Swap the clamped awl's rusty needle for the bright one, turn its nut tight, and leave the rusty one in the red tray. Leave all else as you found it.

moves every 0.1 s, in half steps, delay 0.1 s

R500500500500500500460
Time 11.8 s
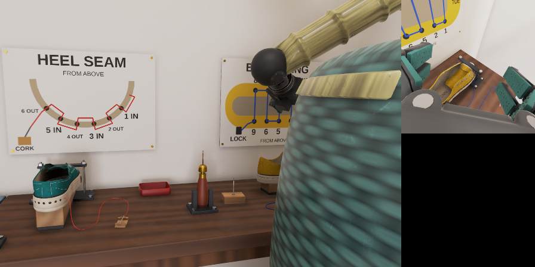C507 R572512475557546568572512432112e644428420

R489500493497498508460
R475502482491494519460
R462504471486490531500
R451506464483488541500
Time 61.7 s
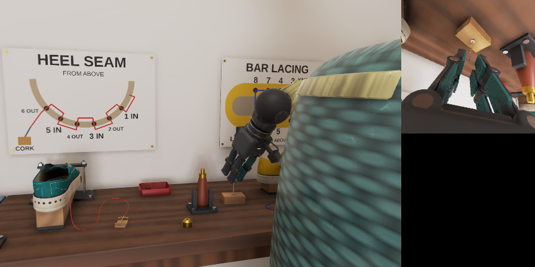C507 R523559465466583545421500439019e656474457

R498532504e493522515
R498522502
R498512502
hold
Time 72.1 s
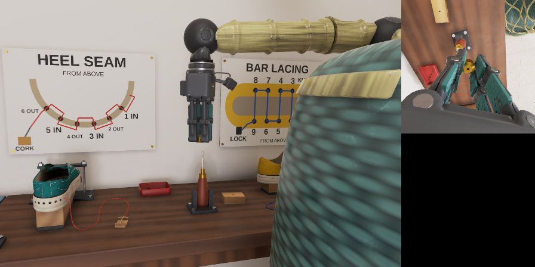C507 R501528446500600499481499402018e620468461

R506516522502490500500
R502514506
R500508500500498500500
hold
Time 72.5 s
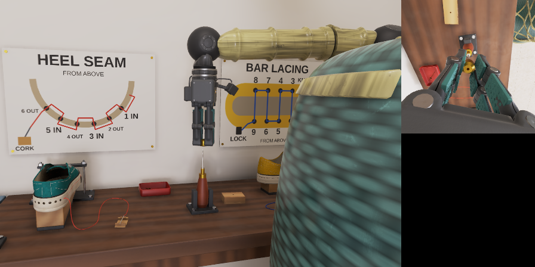C507 R502530449500600500486500401018e621470463

hold
hold
R500506498
R500512498
R500518500
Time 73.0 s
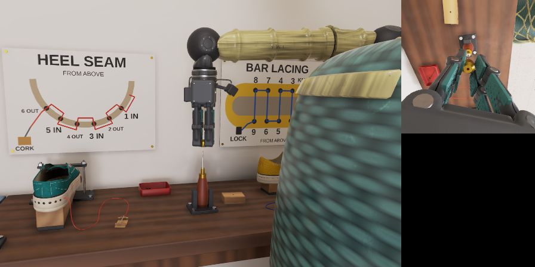C507 R502531449500600500487500401018e621471463

R498522500
R498528500e498504502
R500532500
R500532498
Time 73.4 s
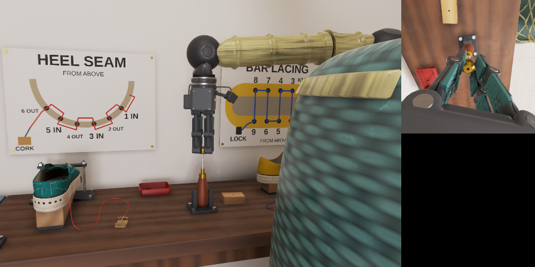C507 R502537449500600500487500401018e621472464

R500534500
R500528500
R500516500
R500506498
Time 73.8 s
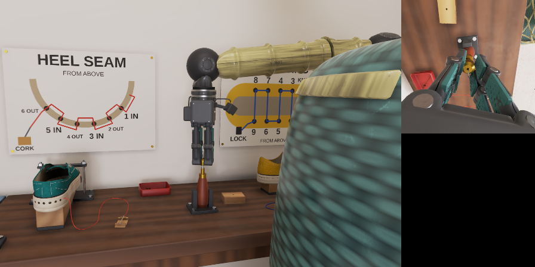C507 R502543449500600500487500401018e620475465

hold
hold
hold
R500502500
R498506502
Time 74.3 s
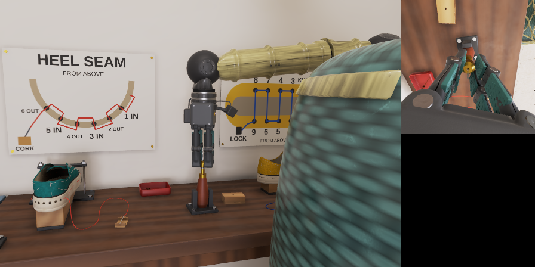C507 R502544449500600500487500401018e620475465

R498508500
R500508500500506500500
R500504500500530500500
R500502500500558500500
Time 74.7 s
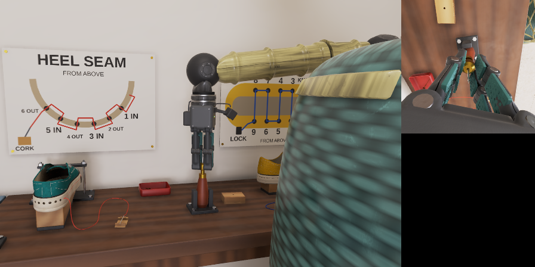C507 R502546449500600500482500402018e620475465

R498500502502582500500
R498500500502598500500
R498500500502606500500
R498500500502610500500
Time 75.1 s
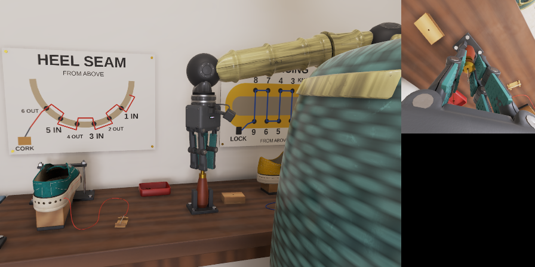C507 R502546449500600500420500441018e619466461

R500500500502610500500
R500500498502610500500e489442463
R500500498502610500500
R502500498502608500500
